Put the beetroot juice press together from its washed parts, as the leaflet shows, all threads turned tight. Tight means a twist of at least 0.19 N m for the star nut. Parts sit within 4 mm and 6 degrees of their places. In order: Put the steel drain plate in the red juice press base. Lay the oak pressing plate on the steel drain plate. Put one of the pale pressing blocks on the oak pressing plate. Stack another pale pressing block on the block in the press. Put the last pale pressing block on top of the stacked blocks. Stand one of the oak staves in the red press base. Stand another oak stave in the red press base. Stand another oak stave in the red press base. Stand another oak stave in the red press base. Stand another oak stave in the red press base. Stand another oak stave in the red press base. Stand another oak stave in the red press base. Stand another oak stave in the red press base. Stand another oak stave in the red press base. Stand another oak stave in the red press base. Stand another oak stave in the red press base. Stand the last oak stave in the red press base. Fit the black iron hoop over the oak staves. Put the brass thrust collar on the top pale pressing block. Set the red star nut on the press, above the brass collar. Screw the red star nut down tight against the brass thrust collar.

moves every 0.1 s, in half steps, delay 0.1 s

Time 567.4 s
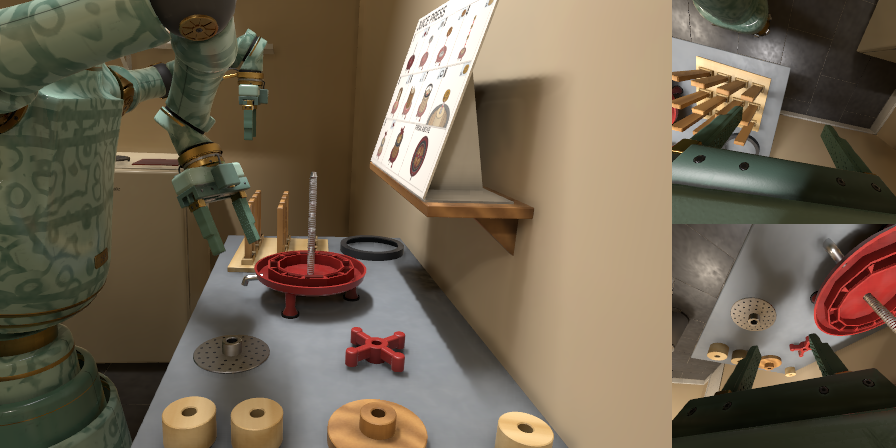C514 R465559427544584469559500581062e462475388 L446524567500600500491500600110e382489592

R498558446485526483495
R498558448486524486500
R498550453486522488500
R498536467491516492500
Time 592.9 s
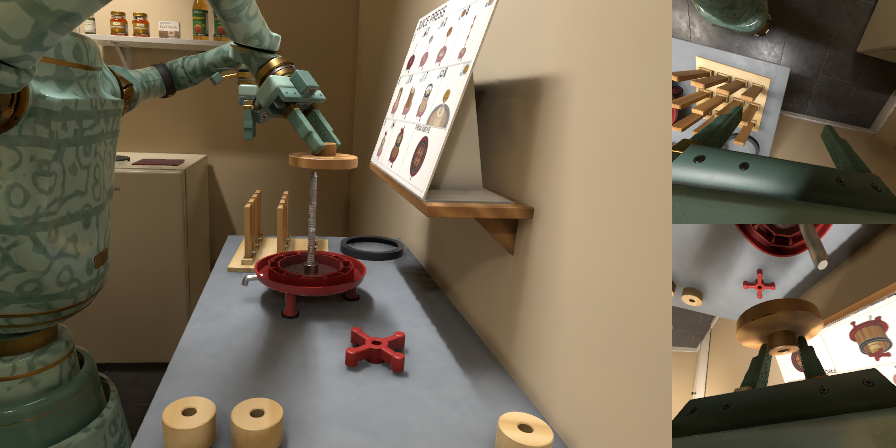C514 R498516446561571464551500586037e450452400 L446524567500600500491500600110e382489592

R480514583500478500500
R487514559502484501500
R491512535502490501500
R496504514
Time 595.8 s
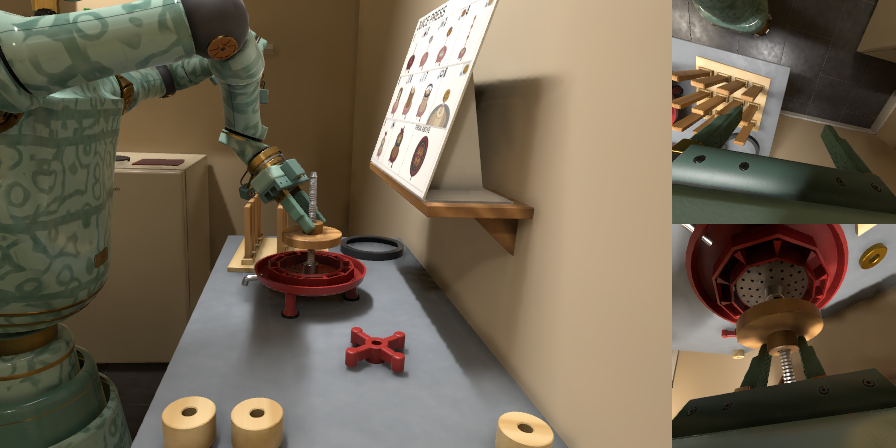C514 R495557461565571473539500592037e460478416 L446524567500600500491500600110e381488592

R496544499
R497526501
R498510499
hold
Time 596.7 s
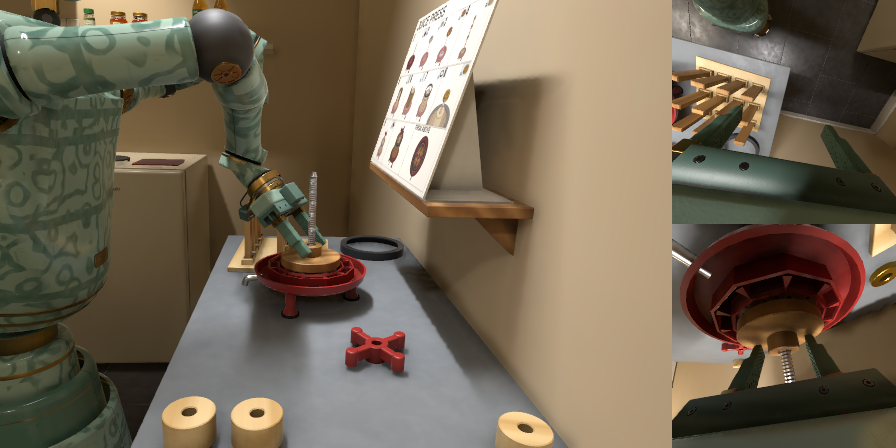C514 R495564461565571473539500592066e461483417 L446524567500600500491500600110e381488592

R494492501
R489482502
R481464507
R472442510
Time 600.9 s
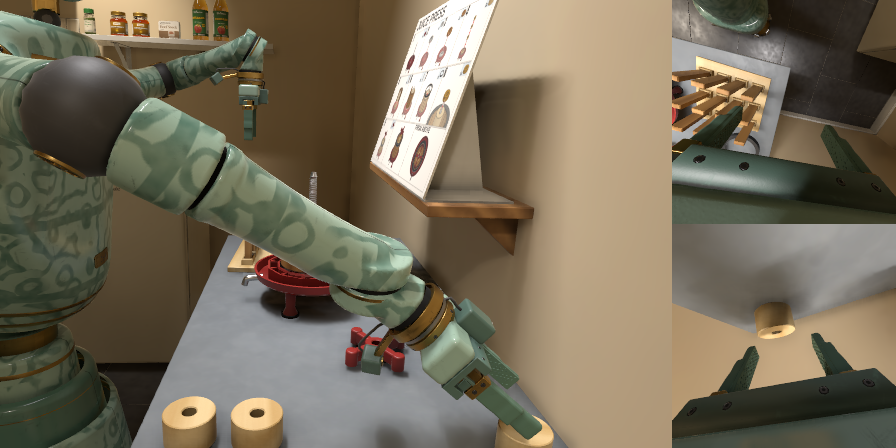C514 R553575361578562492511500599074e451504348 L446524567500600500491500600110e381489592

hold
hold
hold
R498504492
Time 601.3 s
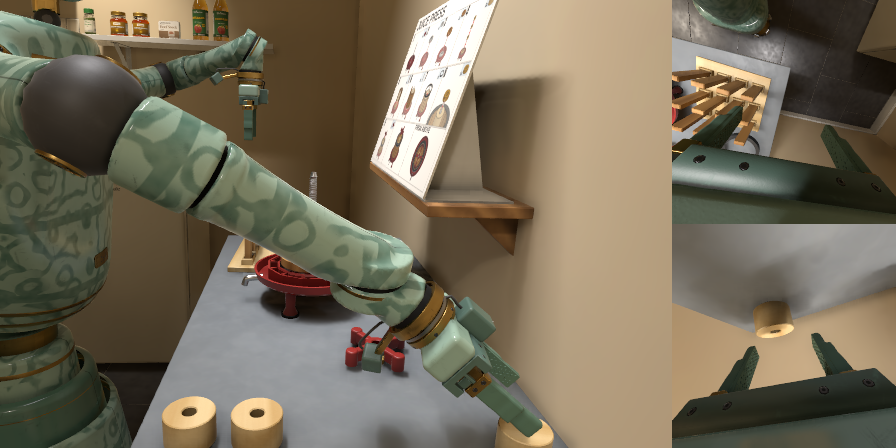C514 R554574362578562492511500599074e451503348 L446524567500600500491500600110e381489592

R498512484499500497500
R507528486
R516542491
R517538497
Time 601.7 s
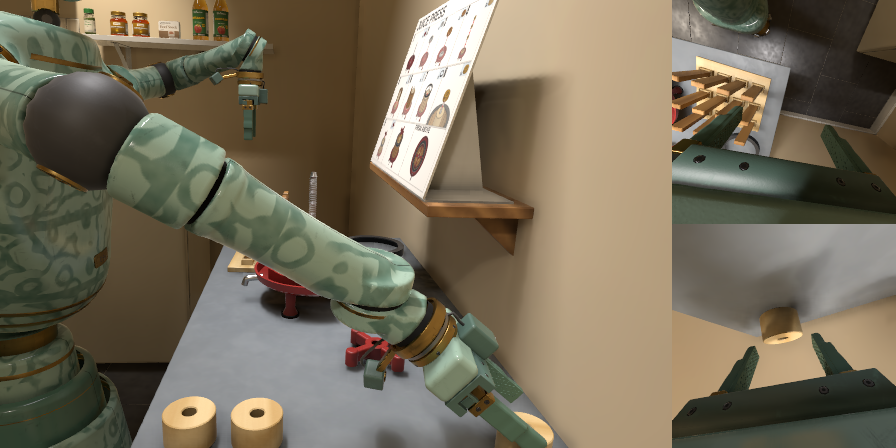C514 R555580359578561492511500599074e452509350 L446524567500600500491500600110e381489592

R513526499
R506512499
hold
hold
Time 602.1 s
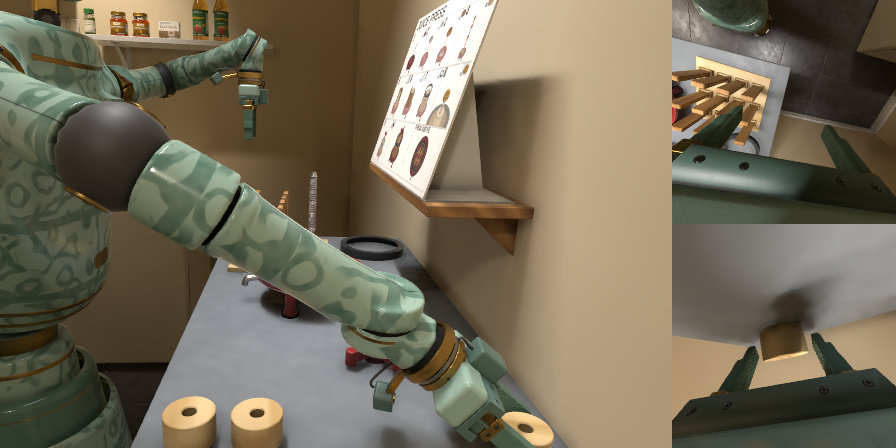C514 R557584359579561492511500599074e454512353 L446524567500600500491500600110e381489592

R498498499500500500460
R498498499500500500460
R500500500500500500460
R500500500500500500490
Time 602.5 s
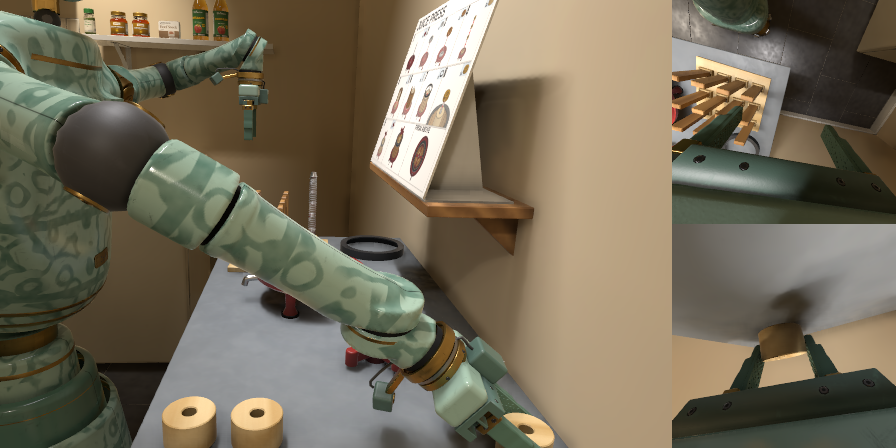C514 R557584359579561491511500599054e453512353 L446524567500600500491500600110e381489592

R499496502500500500490
R497486501500500500490
R492470504
R473454518500502500500
R453442534500504500500
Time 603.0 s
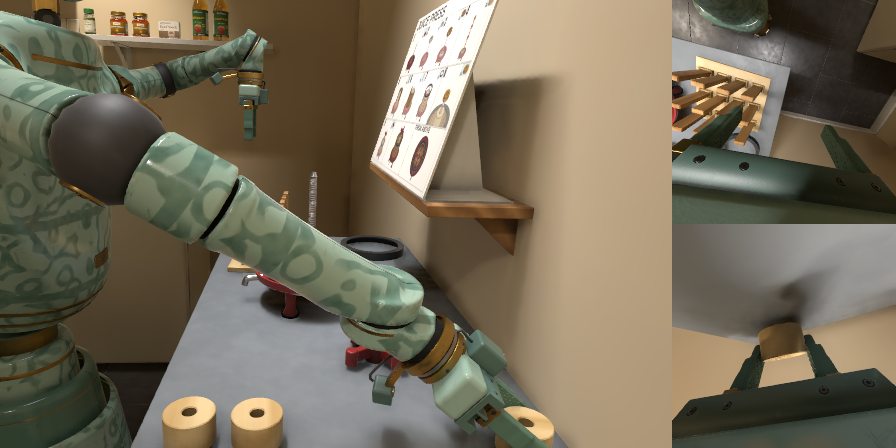C514 R556580360578561491511500599054e452507349 L446524567500600500491500600110e381489592

R441434545500504500500
R434432548500506500500
R433432549500506500500e477450473
R434432552500504500500e486434488
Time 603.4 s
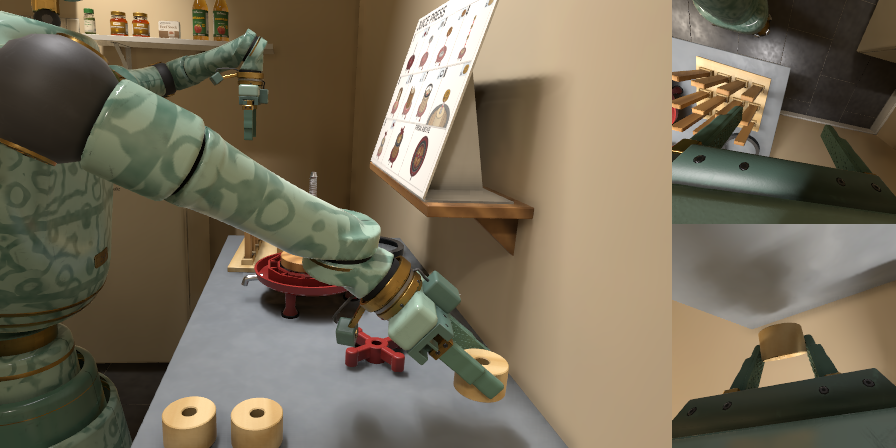C514 R542566370578561488515500599054e446496341 L446524567500600500491500600110e382489592

R433434549499504502500e492418502
R432434548499506502500e493424507
R430434547499506502500e489440502
R432434548500506500500e487458501
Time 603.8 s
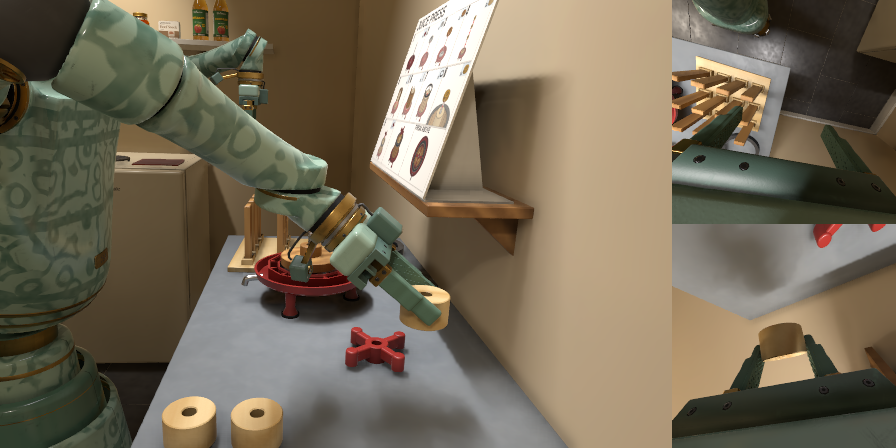C514 R527551381578561485519500598054e443481341 L446524567500600500491500600110e382489592

R432434548500506500500e489462502
R434434548499506502500
R433432549499506502500
R433434549500506500500
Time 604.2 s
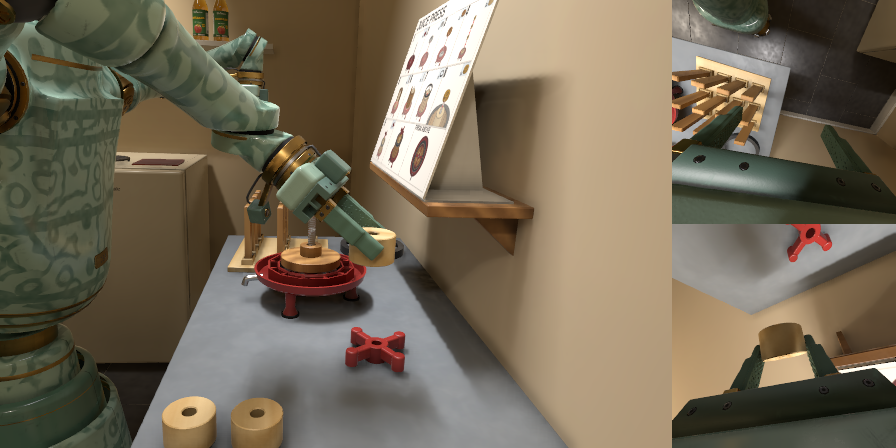C514 R514538390577561483522500598054e441474342 L446524567500600500491500600110e382489592

R433434549500506500500
R432434548499506502500
R432432548499506502500
R434434552499506502500
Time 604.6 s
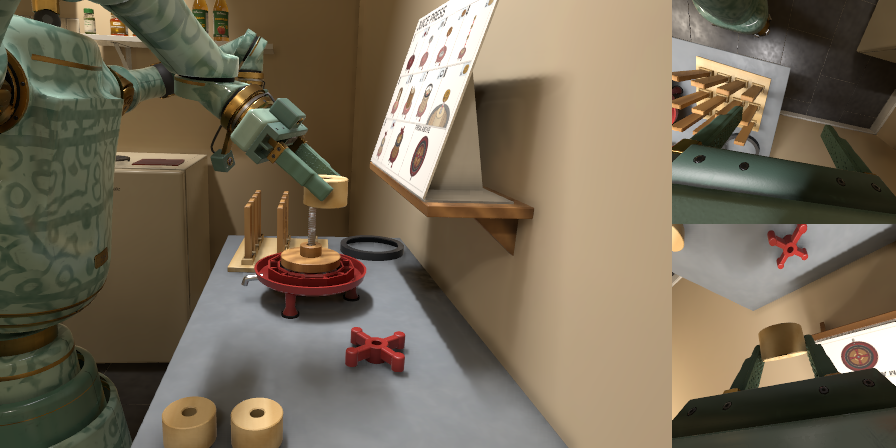C514 R497522402576561479527500596054e440459350 L446524567500600500491500600110e382489592

R440440561499506502500
R447450573500506500500
R465468588500506500500
R486488599500506500500
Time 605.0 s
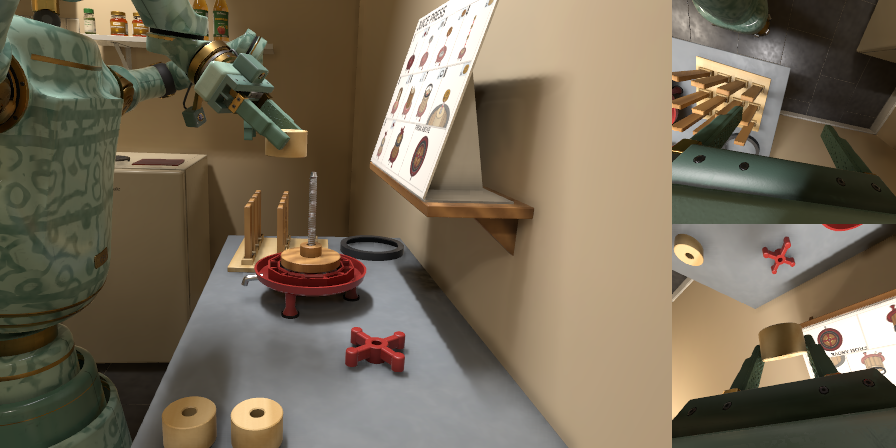C514 R485510417575561476531500595054e441448367 L446524567500600500491500600110e382489592

R507510601500506500500
R522524599500504500500
R529532597502502501500
R531534593502502501500
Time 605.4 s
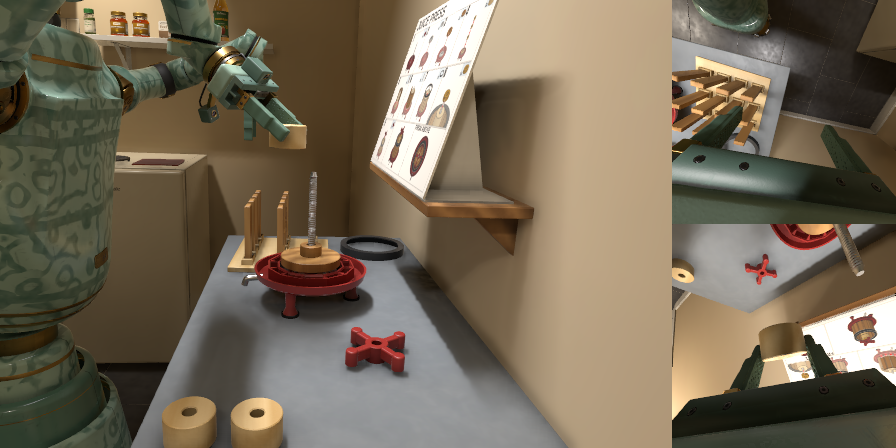C514 R488512439574561471536501593054e449449392 L446524567500600500491500600110e382489592

R532534589500502500500
R530532581501502498500
R522524561
R513514538503500499500
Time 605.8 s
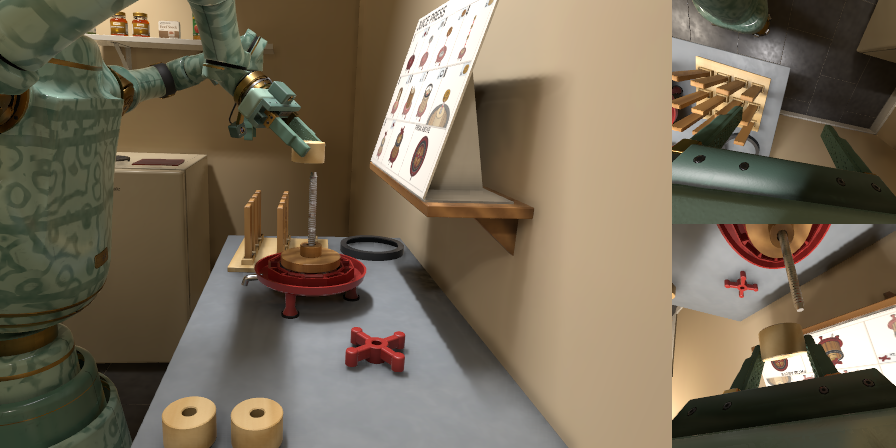C514 R495520457573561469538501592054e452456410 L446524567500600500491500600110e382489592

R506504516
R502500504500500500500
hold
R498500499
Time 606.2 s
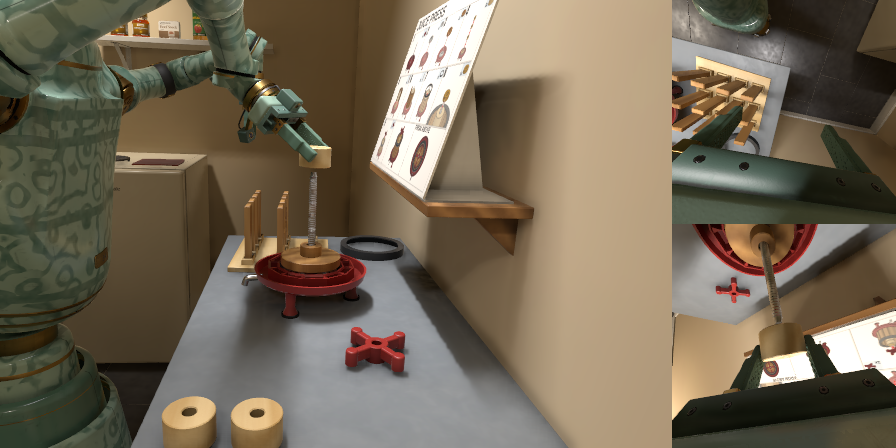C514 R496521460573561470539500592054e452457412 L446524567500600500491500600110e382489592

hold
R496502499
R494506501
R496508502
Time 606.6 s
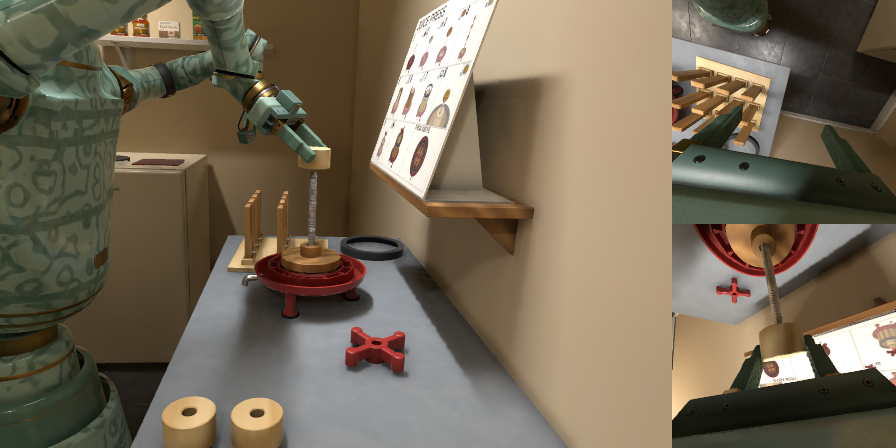C514 R495522461573561470539500592054e452457412 L446524567500600500491500600110e381489592

R497510501
R498510499
R498510499
R498510499
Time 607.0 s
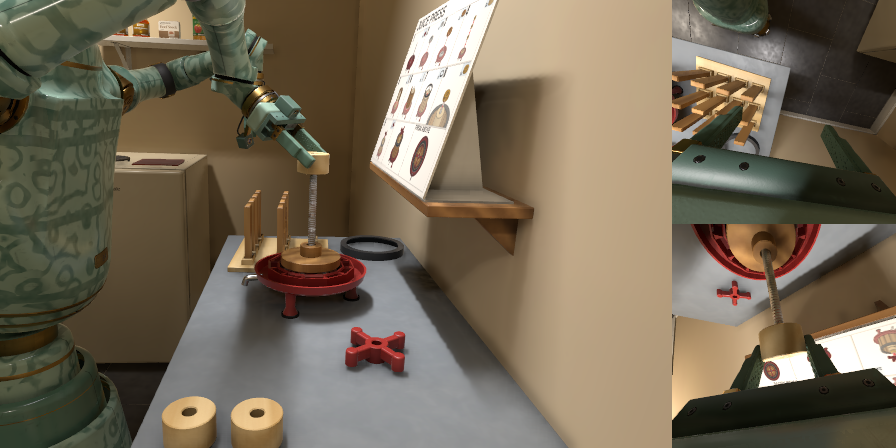C514 R495524461573561469539500592054e452458413 L446524567500600500491500600110e381489592

R500510500
R498508499
hold
hold
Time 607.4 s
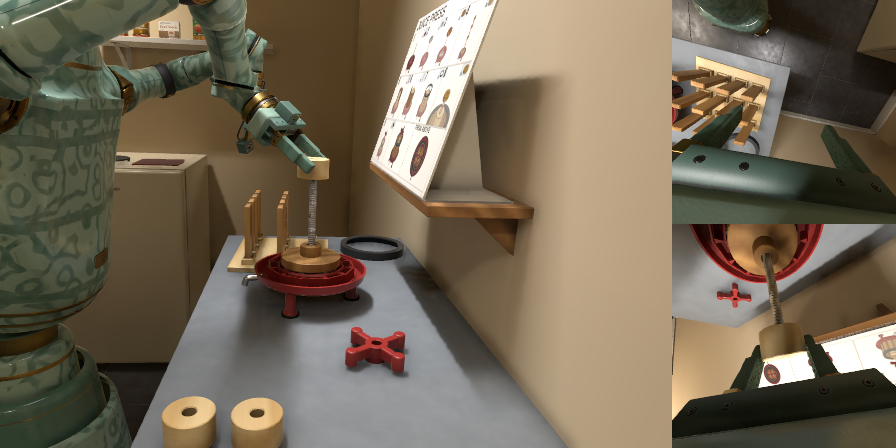C514 R495526461573561470539500592054e453459413 L446524567500600500491500600110e381489592

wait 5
R498510499
R497526498
R497548498
R497568498
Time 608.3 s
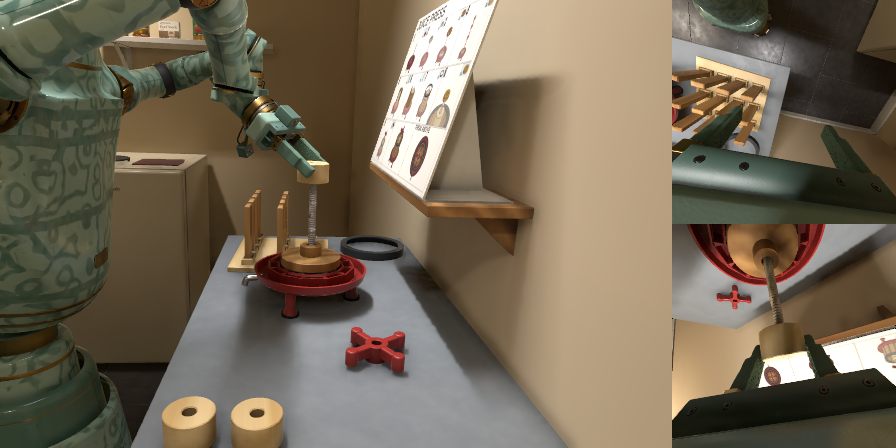C514 R495530461573561470539499592054e454463415 L446524567500600500491500600110e381489592

R497580498
R497584498e520558516
R497578498
R497568498501500503500
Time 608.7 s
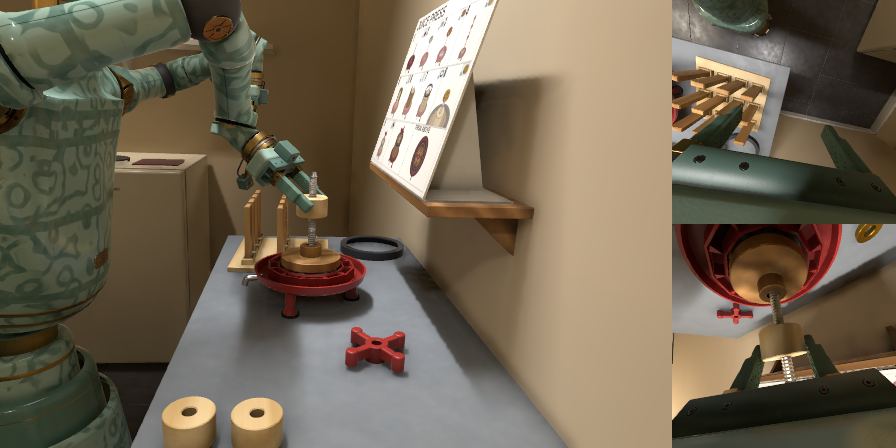C514 R495548461573561470538500592054e458474419 L446524567500600500491500600110e382490592

R497546498
R497528498
R497514498
hold
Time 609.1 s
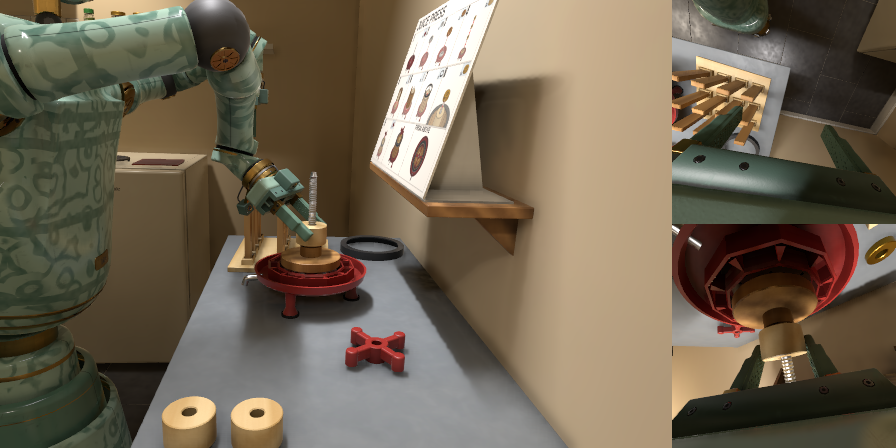C514 R496557461573561470538500592054e459479420 L446524567500600500491500600110e382489592

hold
R498498499500500500500
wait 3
R498498499500500500522
hold
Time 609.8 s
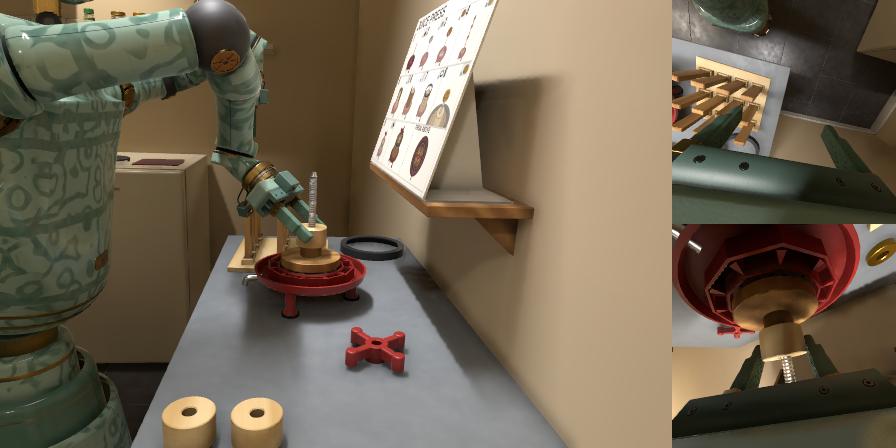C514 R495557460573561470538500593071e459479420 L446524567500600500491500600110e382489592

hold
hold
R497496501
R488488504499502502500
R477472506
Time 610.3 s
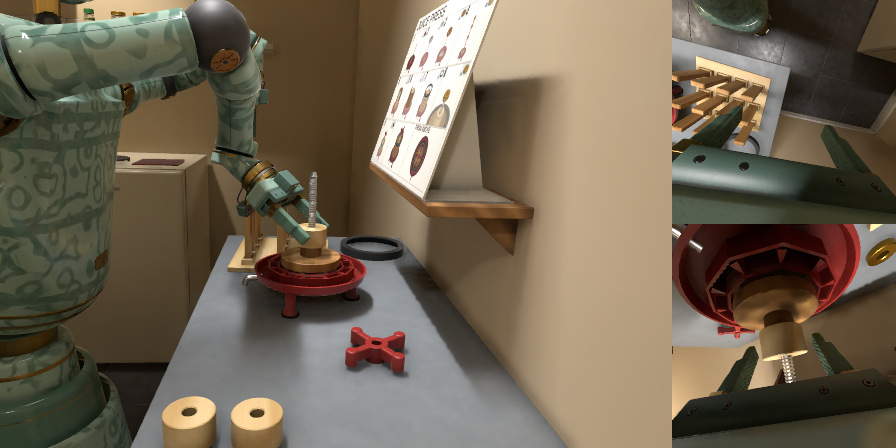C514 R495556460573561470538500593076e459479420 L446524567500600500491500600110e382489592

R468450508500500500500
R471428504
R483412493502500501500
R494402484501502503500
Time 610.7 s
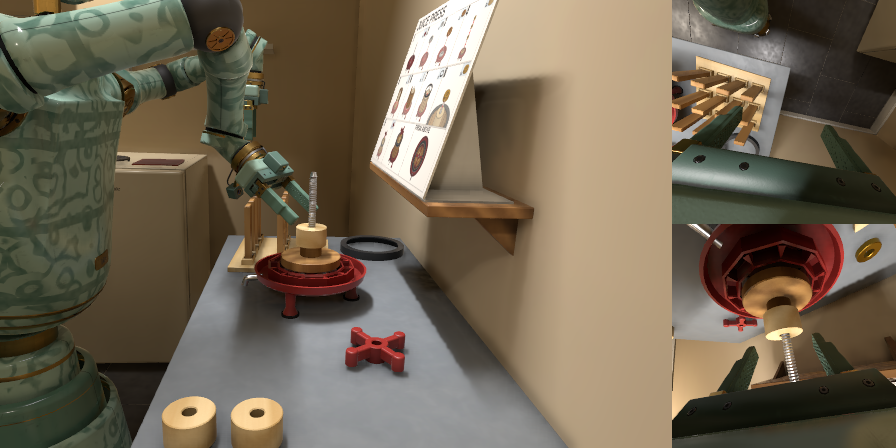C514 R489544462573562470538500592076e455467418 L446524567500600500491500600110e382489592

R499400480501502503500e481440456
R500400476501502503500e480442448
R498402463501502506500e477444441
R497412447501502506500e477450427
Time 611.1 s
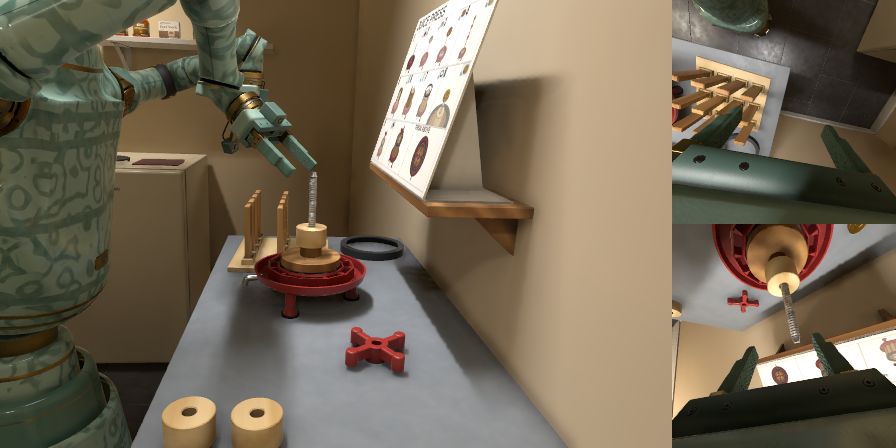C514 R488524458571564470539500592076e452457410 L446524567500600500491500600110e382489592

R495430429503504507500
R494450416503504509500
R493470403505504511500
R491486398505504511500
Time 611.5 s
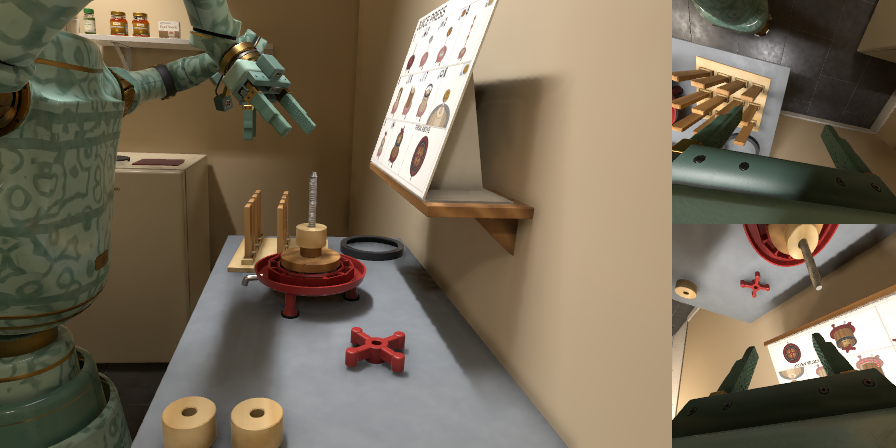C514 R487508441566570471540500591076e446447385 L446524567500600500491500600110e382489592

R491498395504504512500
R491502395504506512500
R491502395504506512500
R491502395504504512500
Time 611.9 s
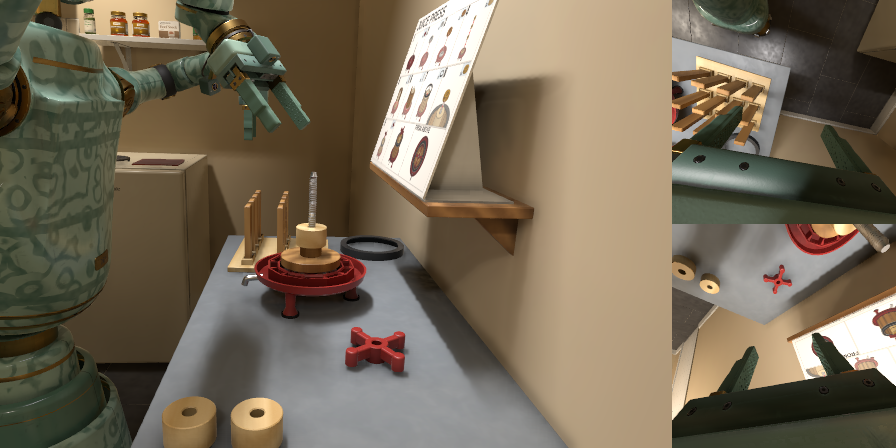C514 R485507418559576473543499590076e439450361 L446524567500600500491500600110e382490592

R491502395504504512500
R491504395504506512500e453548406
R491506395504506512500e454564407
R491516398505504511500e455574417
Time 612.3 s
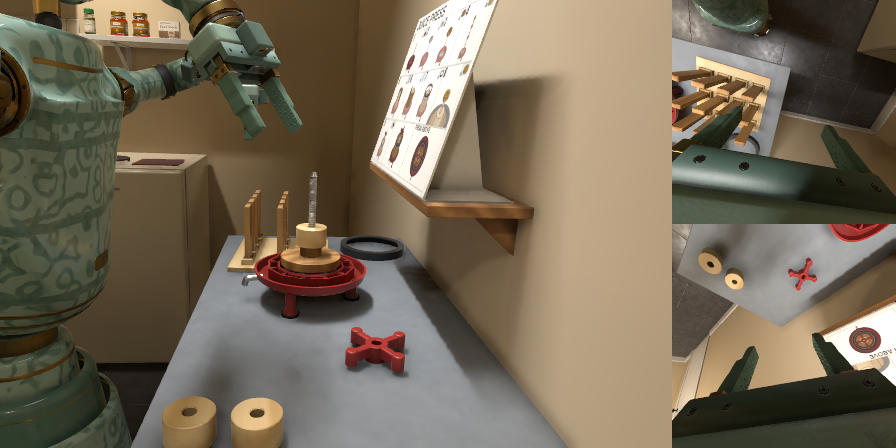C514 R483508395551583475545500589076e428461339 L446524567500600500491500600110e382490592

R490534404503504509500e454576428
R492556415503506509500
R496576435502504508500
R495590453501502506500
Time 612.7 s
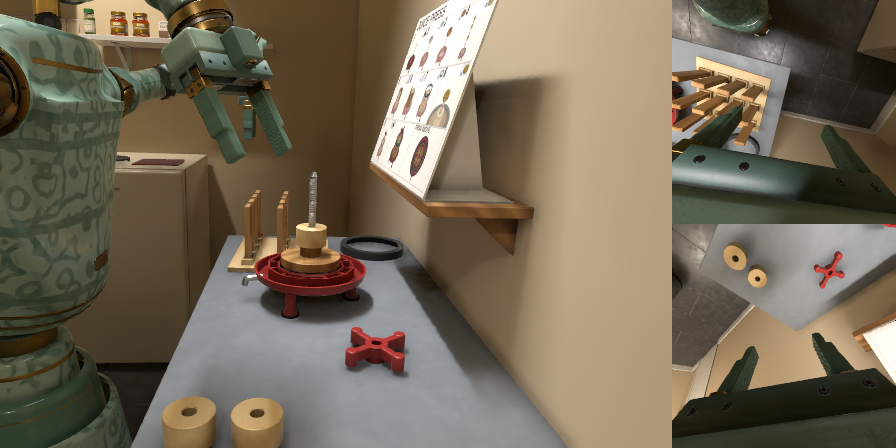C514 R481517375544587477547499588076e419477326 L446524567500600500491500600110e382490592

R496600471501502503500
R495602482501502503500
R497602486
R498602489502500501500
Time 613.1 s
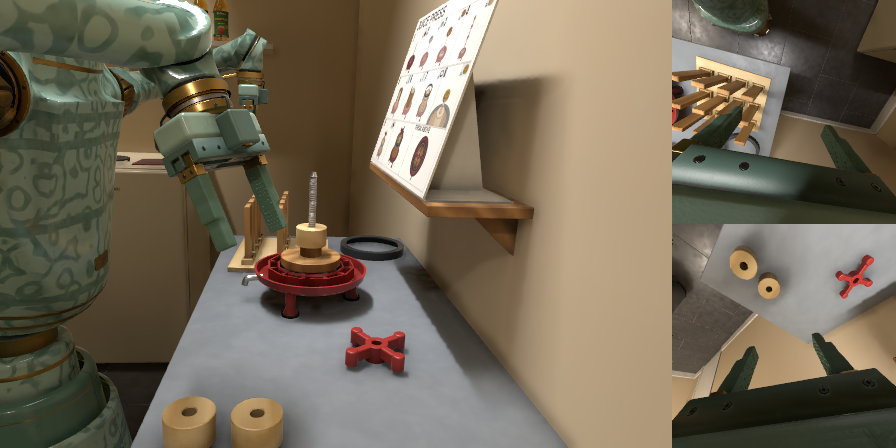C514 R480540369541588477548500588076e417487322 L446524567500600500491500600110e382490592

R498602489502500501500
R498600489502502501500
R497594491502502501500e507534500
R497580491502500501500e506534502
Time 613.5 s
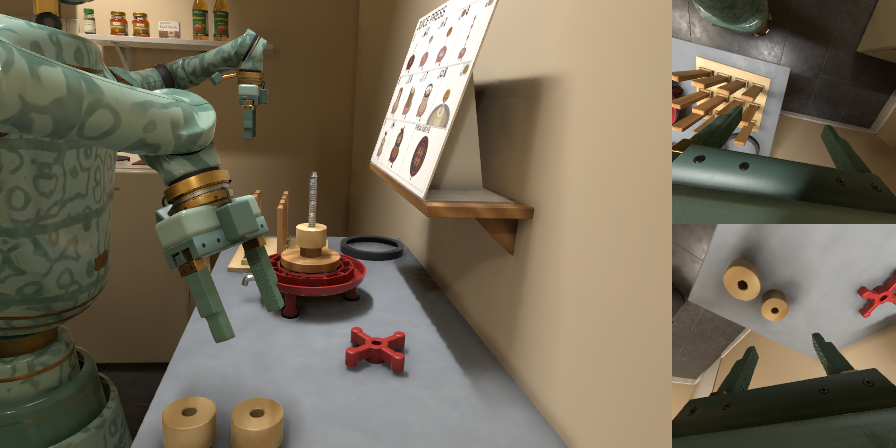C514 R480560367540589477549501587076e419493322 L446524567500600500491500600110e382490592

R497556493
R498532496
R498514499
hold
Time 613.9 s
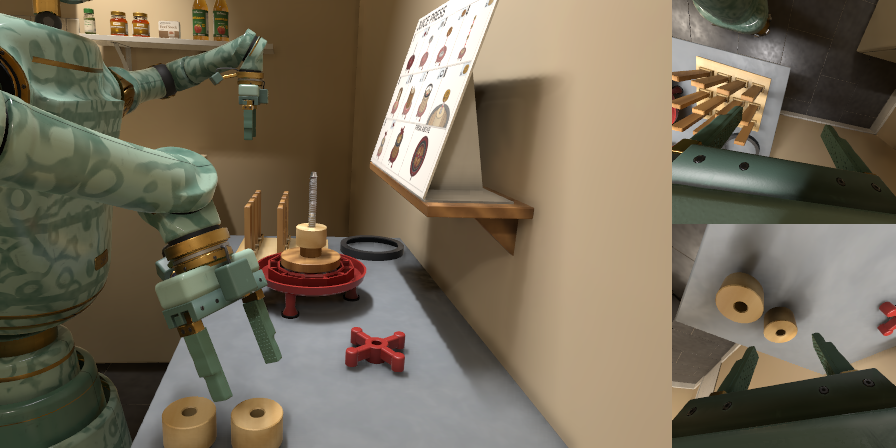C514 R480573365539589478549501587076e420498322 L446524567500600500491500600110e382489592

hold
R504510498
R509524494
R512540489502500501500
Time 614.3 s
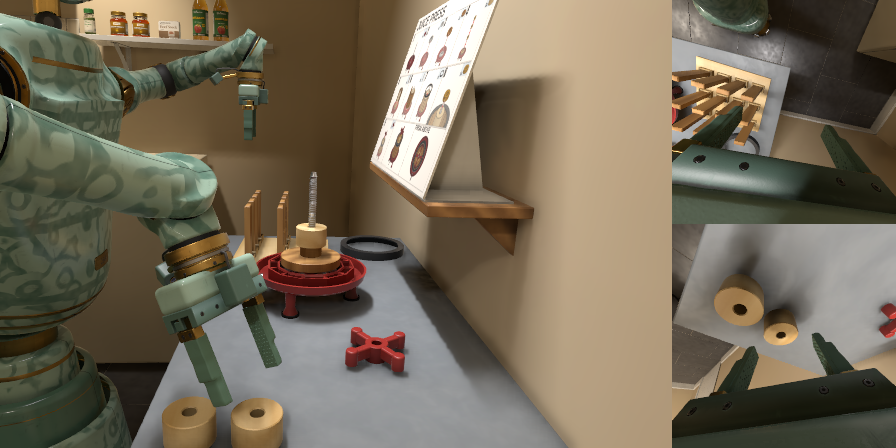C514 R481575365539589478549500587076e421498323 L446524567500600500491500600110e382489592

R513548487
R509542489
R507528493501498498500
R502512497
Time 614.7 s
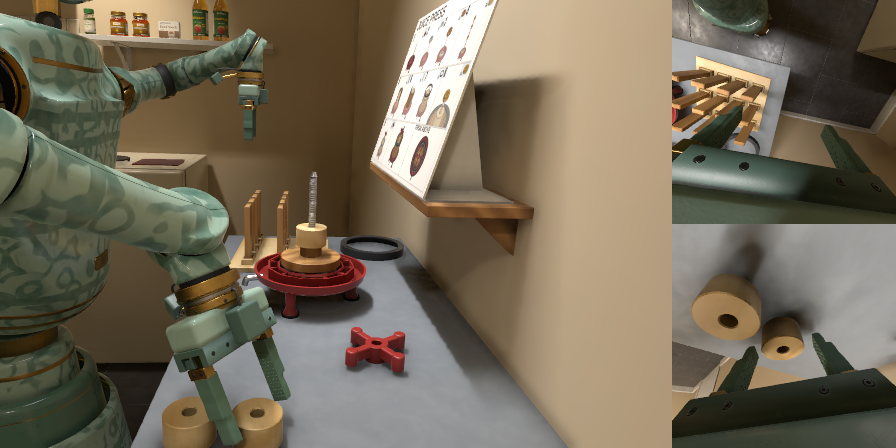C514 R483585362539589478548500587076e423501324 L446524567500600500491500600110e382489592

hold
hold
R500500500500500500460
R500500500500500500460
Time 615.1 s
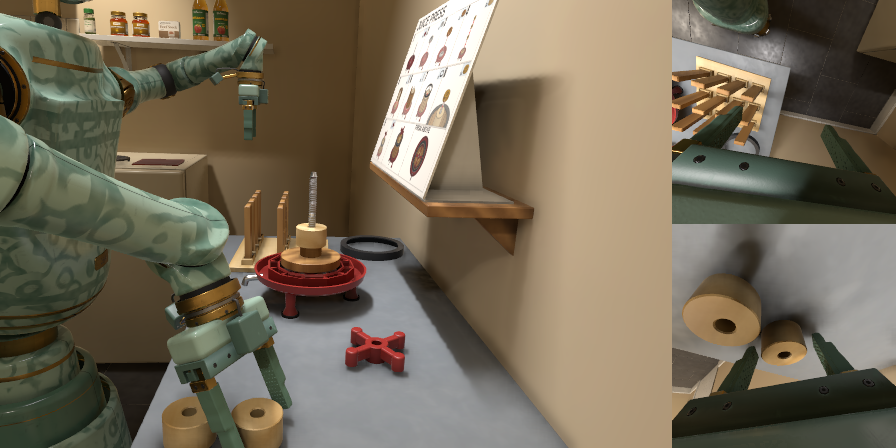C514 R483585362540589479548500588075e423501324 L446524567500600500491500600110e382489592

R500498500500500500460
R500498500500500500490
R500496500500500500490
R499486502500500500490
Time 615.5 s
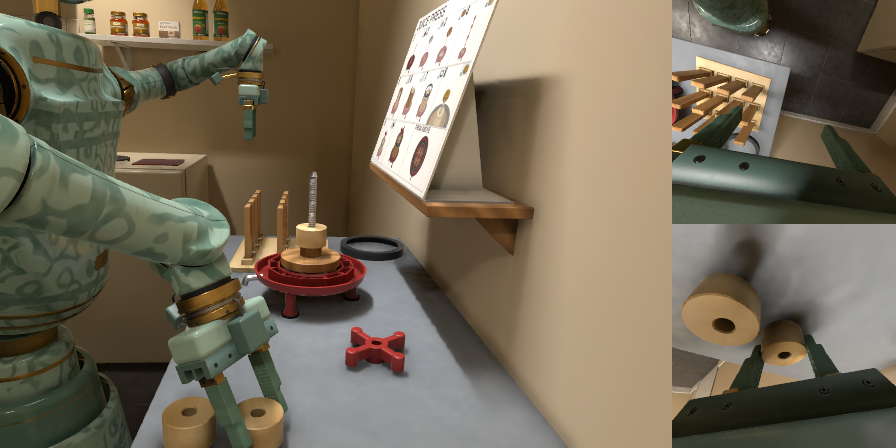C514 R484585362539589479548500588055e423501324 L446524567500600500491500600110e382489592

R499472509
R504458534
R506446559
R509440576500498500500e556468535
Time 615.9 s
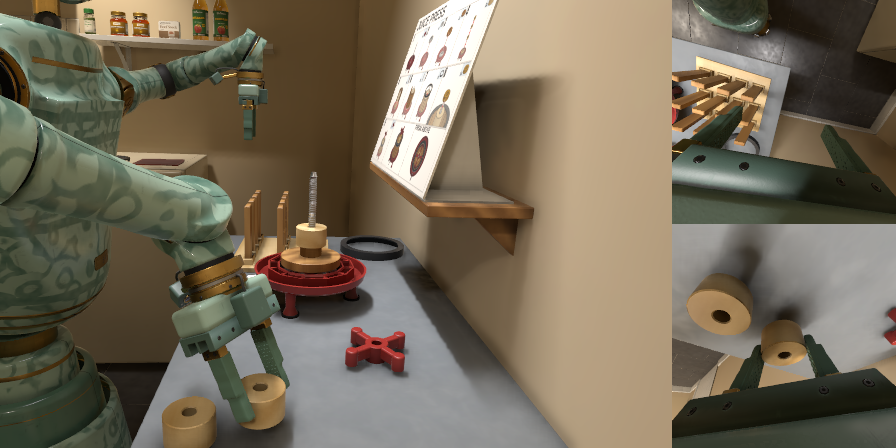C514 R484577369540589479548500588055e427498326 L446524567500600500491500600110e382489592

R509440583500496500500
R508438585
R508438585500498500500
R510438586500496500500
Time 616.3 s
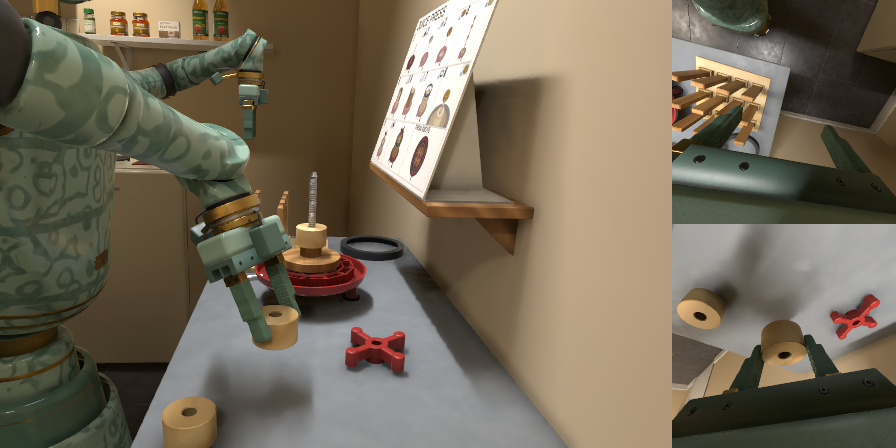C514 R487563388540589479546500589055e440490336 L446524567500600500491500600110e382489592

R510438586
R508438585500498500500
R508438585
R510438586500496500500
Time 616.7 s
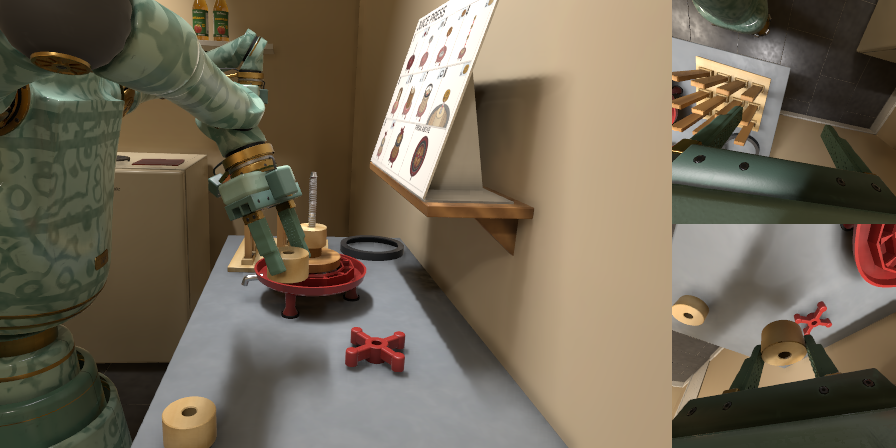C514 R489549408541589480545500589055e451481351 L446524567500600500491500600110e382489592

R510438586
R509438583502496501500
R509438583
R510438586500498500500
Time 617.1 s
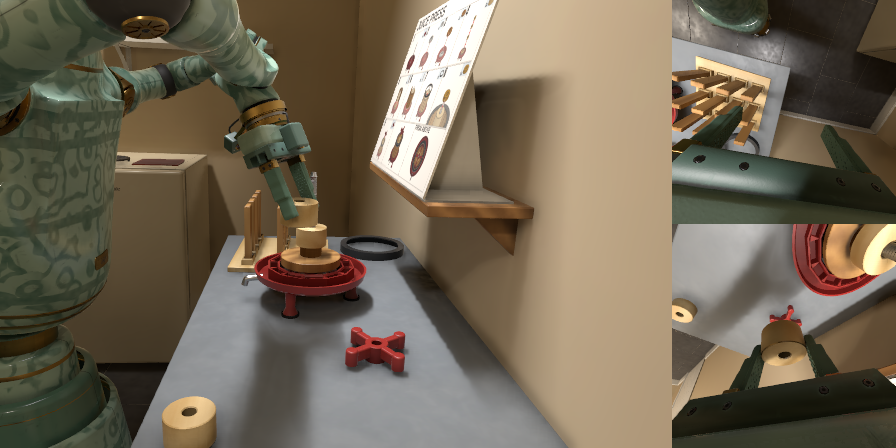C514 R491535427540590481543500590055e457473367 L446524567500600500491500600110e382489592

R510438586
R509440588501496498500
R509446588
R510462589500496500500
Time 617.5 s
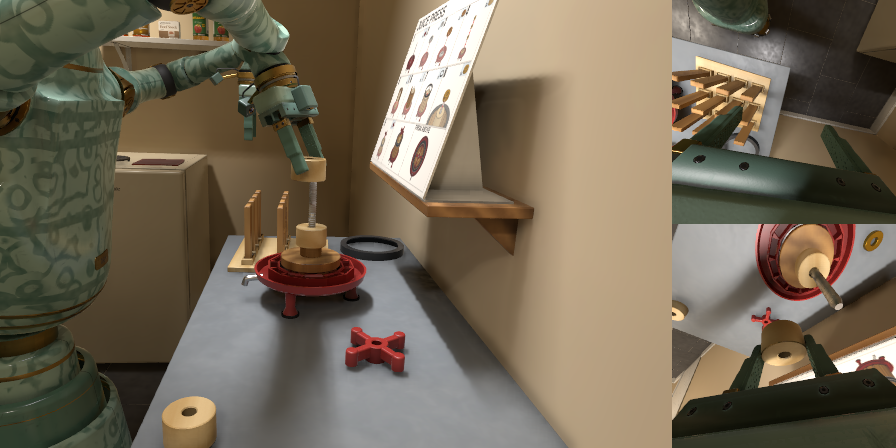C514 R493522446541589482541500591055e458465386 L446524567500600500491500600110e382489592

R511480584500496500500
R506500562501496498500
R504512534
R502510511501498498500
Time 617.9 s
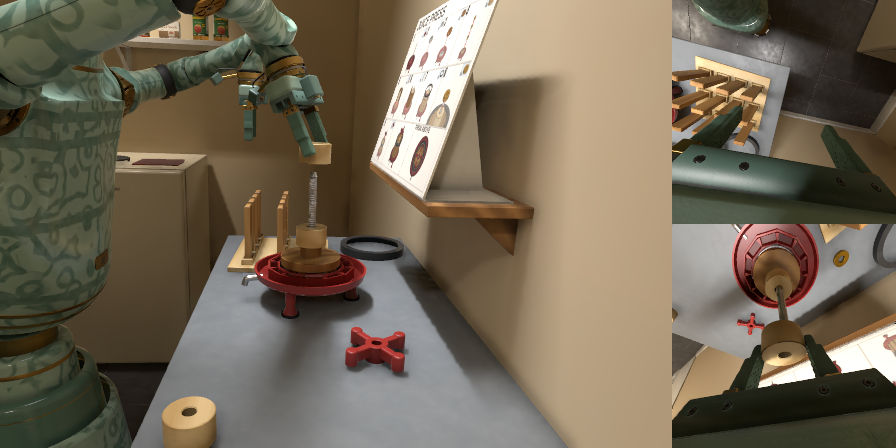C514 R495521461541589482539500592055e458465400 L446524567500600500491500600110e382489592

R501504503
hold
hold
hold
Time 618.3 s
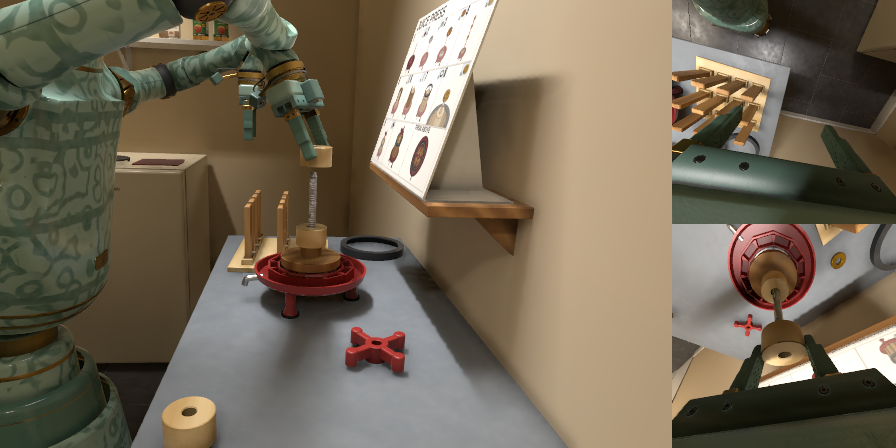C514 R495522461542589483539500592055e459465400 L446524567500600500491500600110e382489592

R496502499
R493506500
R493508500
R497510498
R498510499e506512499
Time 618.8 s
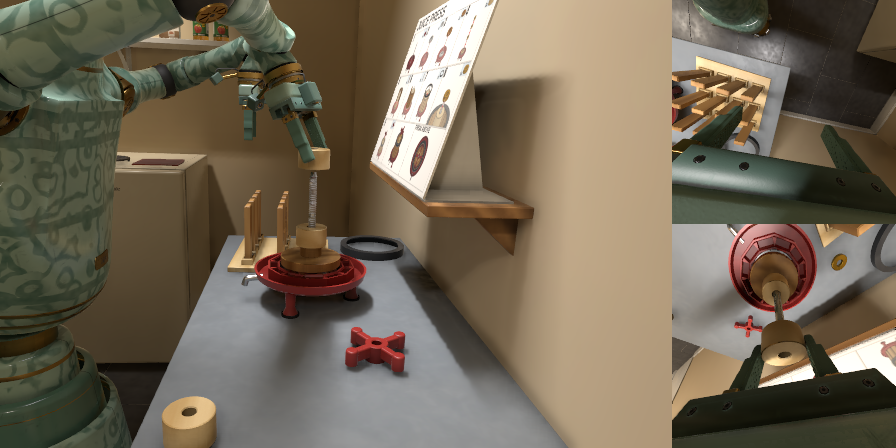C514 R494523461542589483539500592055e459466400 L446524567500600500491500600110e382489592

R500510500e505512496
R500508500e504510501
R498510499e504510501
R498510499e502504501
